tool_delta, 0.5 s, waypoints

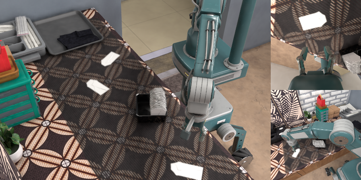R 182 833 681, 1 100 1, -90 0 43, 45. Base. Camera 955, 0 68 73, 100 0 0

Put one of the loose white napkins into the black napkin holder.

R553489554500501482500 B500501500
